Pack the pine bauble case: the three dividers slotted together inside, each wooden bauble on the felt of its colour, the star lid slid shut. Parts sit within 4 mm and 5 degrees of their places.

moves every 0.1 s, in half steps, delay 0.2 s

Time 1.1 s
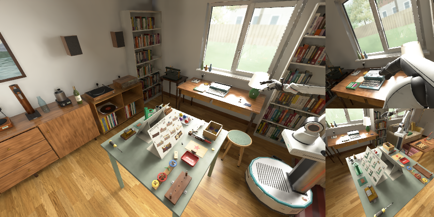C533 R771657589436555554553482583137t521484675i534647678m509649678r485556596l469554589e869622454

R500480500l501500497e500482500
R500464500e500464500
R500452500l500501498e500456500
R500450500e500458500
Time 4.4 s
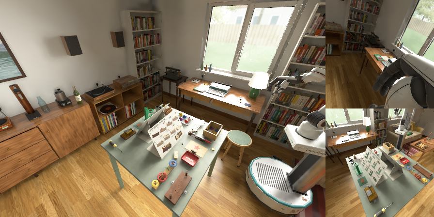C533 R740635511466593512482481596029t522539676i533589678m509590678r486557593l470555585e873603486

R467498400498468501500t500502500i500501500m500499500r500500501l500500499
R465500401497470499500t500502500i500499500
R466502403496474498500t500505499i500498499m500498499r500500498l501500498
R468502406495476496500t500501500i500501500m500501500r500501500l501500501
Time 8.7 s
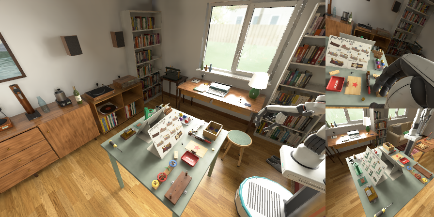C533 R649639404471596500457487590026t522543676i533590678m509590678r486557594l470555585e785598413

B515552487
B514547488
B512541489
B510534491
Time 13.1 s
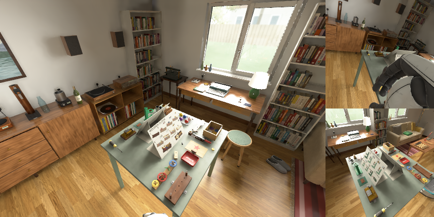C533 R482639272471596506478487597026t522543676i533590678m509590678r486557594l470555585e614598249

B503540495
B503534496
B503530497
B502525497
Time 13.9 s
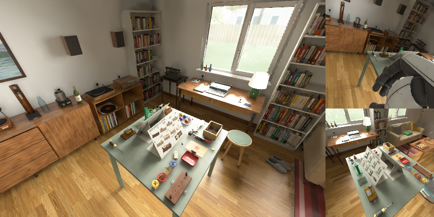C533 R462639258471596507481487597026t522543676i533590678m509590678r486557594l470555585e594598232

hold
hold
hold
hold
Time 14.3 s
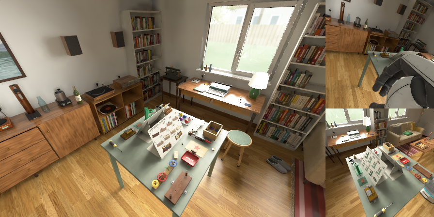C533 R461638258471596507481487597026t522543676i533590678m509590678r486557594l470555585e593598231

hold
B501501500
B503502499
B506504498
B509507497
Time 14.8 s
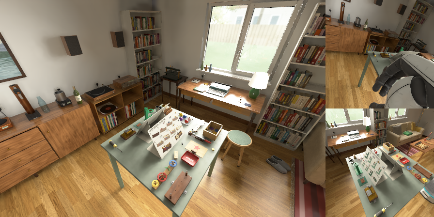C533 R461638258471596507481487597026t522543676i533590678m509590678r486557594l470555585e592598231

B512509496
B515511495
B517512495
B520514494
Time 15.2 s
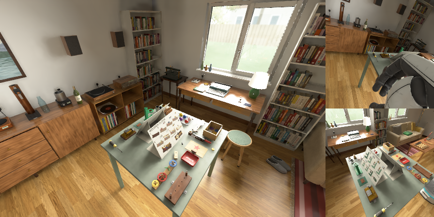C533 R455638260471596507482487597026t522543676i533590678m509590678r486557594l470555585e586598233

B523516493
B525518492
B527520491
B530522490
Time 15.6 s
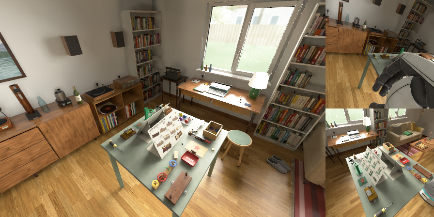C533 R446638265471595508483487598026t522543676i533590678m509590678r486557594l470555585e575598235

B533524490
B536525489
B538527488
B540529487
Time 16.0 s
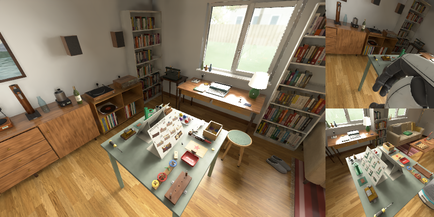C533 R431638273472595509486487598026t522543676i533590678m509590678r486557594l470555585e558598239

B541530487
B543531487
B545532486
B547533485
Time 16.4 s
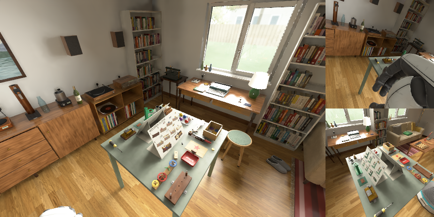C533 R412638283472596510490487599026t522543676i533590678m509590678r486557594l470555585e537598245

B550535484
B552537484
B553538483
B554538483
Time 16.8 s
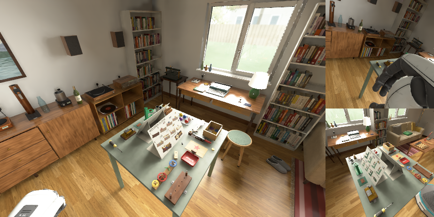C533 R390638297472595511495487599026t522543676i533590678m509590678r486557594l470555585e513598254

B556539482
B556540482
B558541482
B558542482
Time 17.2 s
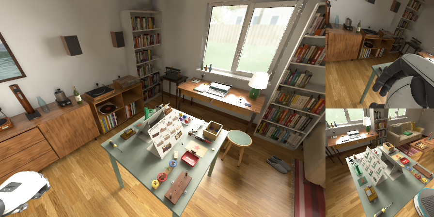C533 R366639314473596512500487599026t522543676i533590678m509590678r486557594l470555585e486598264

B559542481
B560542481
B561542481
B562544481
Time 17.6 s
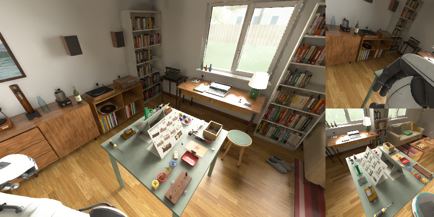C533 R340639334474596514506487599026t522543676i533590678m509590678r486557594l470555585e457598277

B562544481
B562544480
B561543480
B562544481
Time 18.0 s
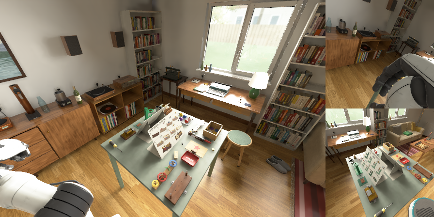C533 R315639356475596515512487598026t522543676i533590678m509590678r486557594l470555585e429598293

B563544481
B563544480
B560543481
B560543481
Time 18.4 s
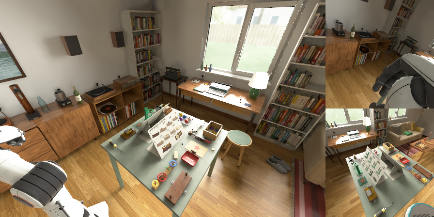C533 R291639380476596517517487598026t522543676i533590678m509590678r486557594l470555585e401598310

B560542481
B559541482
B558541482
B557541482
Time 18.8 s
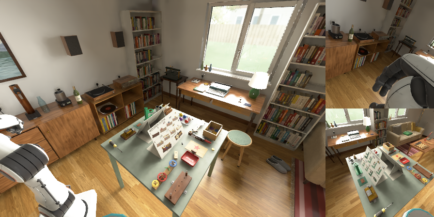C533 R267639407477596518524487596026t522543676i533590678m509590678r486557594l470555585e375598328

B556540482
B555539483
B553537483
B552537483
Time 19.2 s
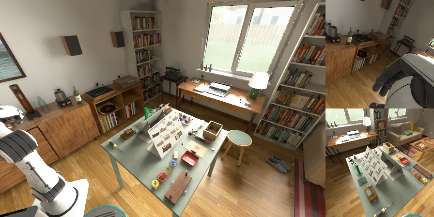C533 R250639428478596519528487595026t522543676i533590678m509590678r486557594l470555585e352598346

B551536484
B549535485
B547534485
B544531486
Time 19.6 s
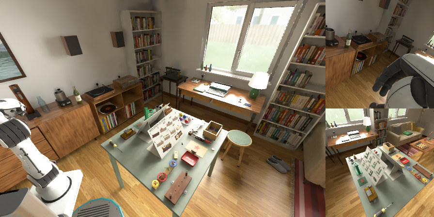C533 R234639451479596521533487594026t522543676i533590678m509590678r486557594l470555585e331598363

B542530487
B541529487
B539528488
B537526488
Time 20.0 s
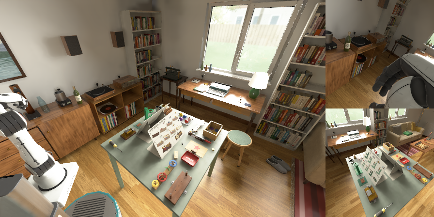C533 R222638471480596521537487592026t522543676i533590678m509590678r486557594l470555585e315598379

B534524489
R504498500 B531523490
B528521491
B527519492
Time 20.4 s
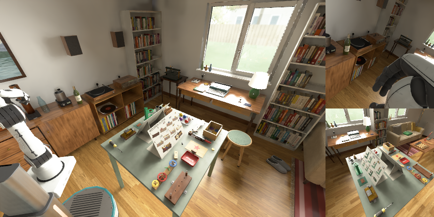C533 R211639488481596522540487591026t522543676i533590678m509590678r486557594l470555585e302598392

B525517492
B521515493
B518514494
B516512495
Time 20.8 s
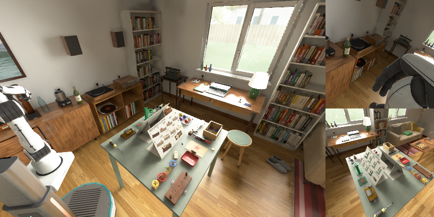C533 R205639501481596523543487590026t522543676i533590678m509590678r486557594l470555585e294598401

B513510496
B511508497
B508505498
B505503498
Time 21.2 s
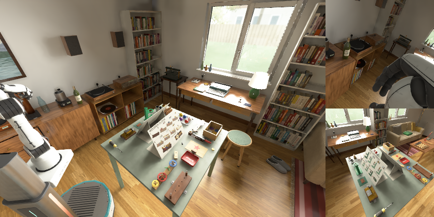C533 R200638508481596523544487589026t522543676i533590678m509590678r486557594l470555585e289598407

hold
B502502498
B506503496
B511505492
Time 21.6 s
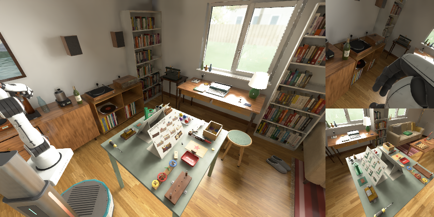C533 R200639510482596523544487589026t522543676i533590678m509590678r486557594l470555585e288598408

B516506488
B521509484
B525511480
B529512476
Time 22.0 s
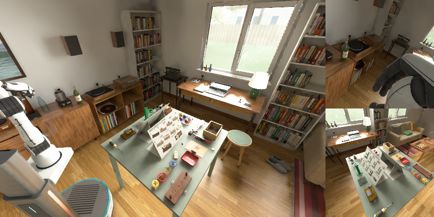C533 R201638517482595524547487587026t522543676i533590678m509590678r486557594l470555585e285598414

B534514473
B539516470
B543518466
B546519463
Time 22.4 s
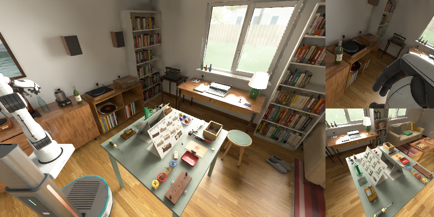C533 R203638535484595525553487584026t522543676i533590678m509590678r486557594l470555585e279598428

B549520461
B553520459
B557522455
B559523454
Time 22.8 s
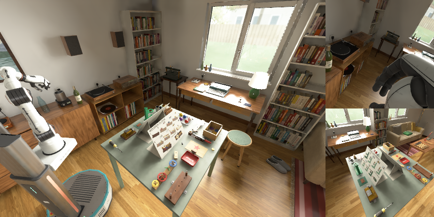C533 R209638563487596527562487577026t522543676i533590678m509590678r486557594l470555585e272598448

B561524452
B563525450
B565526448
B567526447
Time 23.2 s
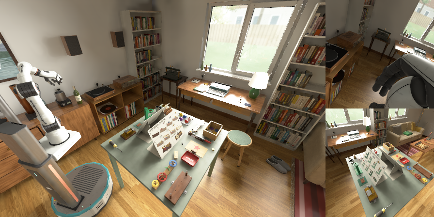C533 R223638601492596528574487566026t522543676i533590678m509590678r486557594l470555585e267598475

B568526447
B569526447
B570527445
B570527445
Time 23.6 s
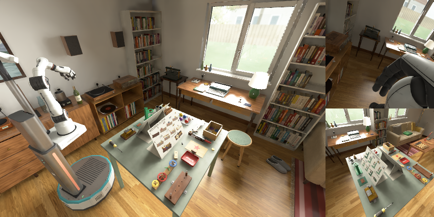C533 R244638636496596529584487553026t522543676i533590678m509590678r486557594l470555585e266598504

B569527446
B567526447
B567526447
B566526448
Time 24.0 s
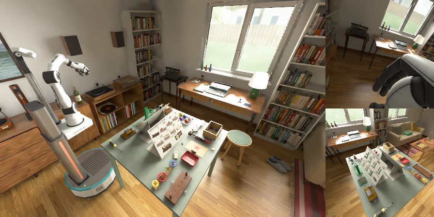C533 R266639665500596529591487540026t522543676i533590678m509590678r486557594l470555585e270598534

B564525450
B562524451
B560523453
B556522456
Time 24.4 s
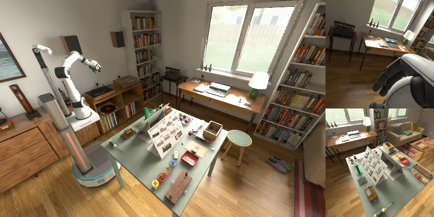C533 R295638691505596529596487526026t522543676i533590678m509590678r486557594l470555585e278598561

B554522458
B549520461
B546519463
B543517466
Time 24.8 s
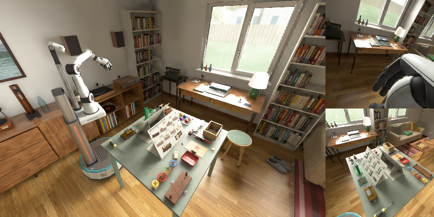C533 R326639712509596528599487511026t522543676i533590678m509590678r486557594l470555585e289598583

B540516469
B534514473
B530513476
B525511479
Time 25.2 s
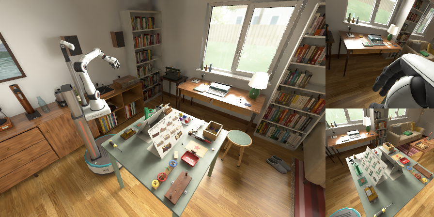C533 R345639721511596527599487503026t522543676i533590678m509590678r486557594l470555585e298598598

B520509483
B516507487
B512505491
B507502495
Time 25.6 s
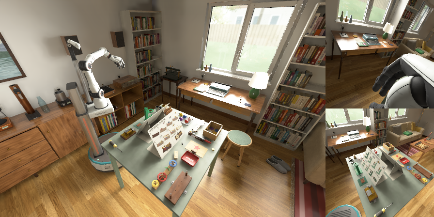C533 R360638727513596526599487496026t522543676i533590678m509590678r486557594l470555585e303598605

hold
hold
hold
hold
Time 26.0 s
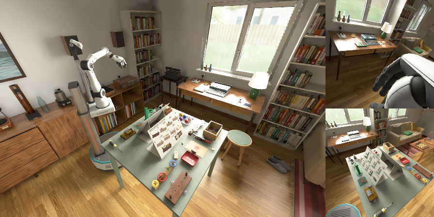C533 R362639728513596526599487496026t522543676i533590678m509590678r486557594l470555585e305598607

hold
hold
B502503497
B505507493
B508512489
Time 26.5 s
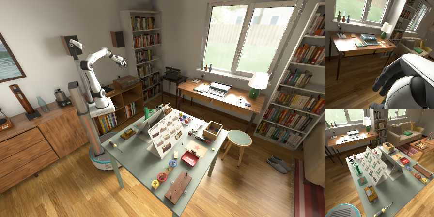C533 R362638728514596526599487495026t522543676i533590678m509590678r486557594l470555585e304598607

B510515486
B513519482
B515523478
B518527474
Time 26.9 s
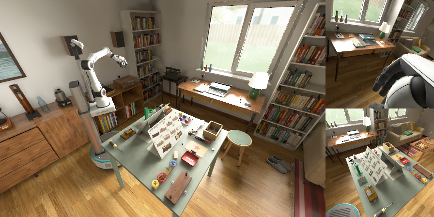C533 R367638732515596526599487492026t522543676i533590678m509590678r486557594l470555585e305598614

B521530470
B524534467
B526537464
B528540462
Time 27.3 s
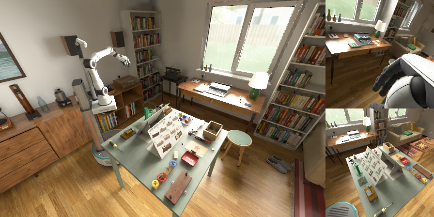C533 R380638741517595524598487482026t522543676i533590678m509590678r486557594l470555585e307598629

B530543458
B532546455
B535548452
B536550451
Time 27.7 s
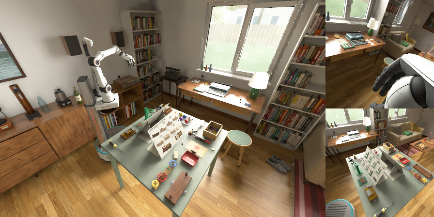C533 R396638750520596522595487472026t522543676i533590678m509590678r486557594l470555585e312598650

B538552449
B540555446
B540555445
B542557443
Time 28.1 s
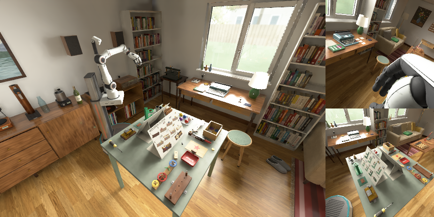C533 R423638762523596519589487456026t522543676i533590678m509590678r486557594l470555585e322598674

B542558443
B543559442
B544560441
B543559441
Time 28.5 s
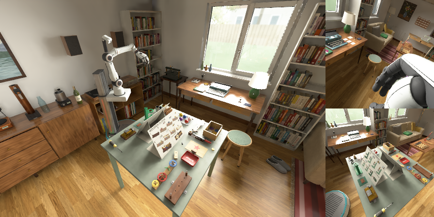C533 R449638767526596515581487443026t522543676i533590678m509590678r486557594l470555585e337598699

B544560440
B544560440
B543559442
B543558442
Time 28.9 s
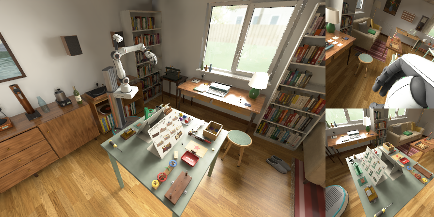C533 R480638769528596510569487429026t522543676i533590678m509590678r486557594l470555585e358598722

B542557443
B542557443
B539555447
B538554447
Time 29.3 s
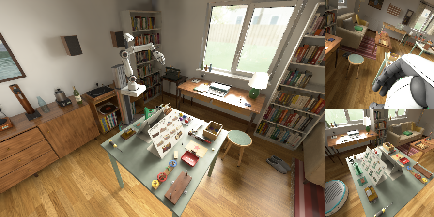C533 R513639764529596504554487417026t522543676i533590678m509590678r486557594l470555585e381598740

B537551449
B535549452
B534547454
B531544457
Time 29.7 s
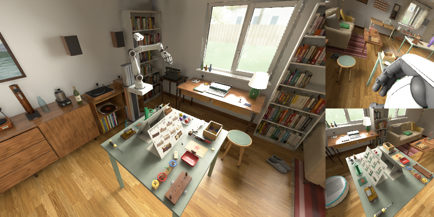C533 R535638756529596500542487410026t522543676i533590678m509590678r486557594l470555585e404598753

B530542458
B527539462
B525535466
B522532469
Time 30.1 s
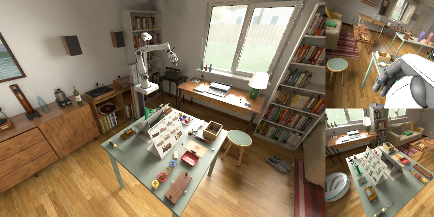C533 R558639746529596496528487405026t522543676i533590678m509590678r486557594l470555585e424598760

B519528472
B517525476
B515521480
B512518483
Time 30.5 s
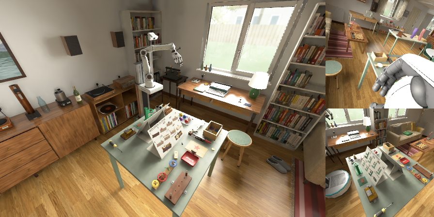C533 R569639739529596494521487403026t522543676i533590678m509590678r486557594l470555585e438598764

B509514487
B506510490
B503505495
hold
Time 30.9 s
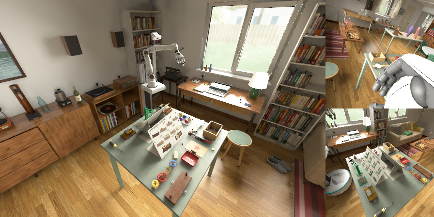C533 R575639734528596492516487402026t522543676i533590678m509590678r486557594l470555585e445598765

hold
hold
hold
hold
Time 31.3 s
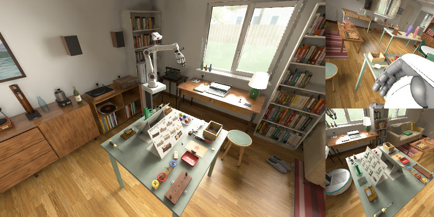C533 R576638733528596492515487402026t522543676i533590678m509590678r486557594l470555585e446598765

B501502499
B504505496
B507509492
B511513488
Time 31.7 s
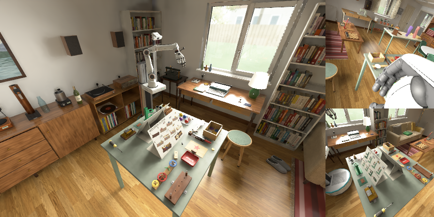C533 R576638733529595492515487402026t522543676i533590678m509590678r486557594l470555585e447598765

B514518484
B517522481
B520525477
B523528474
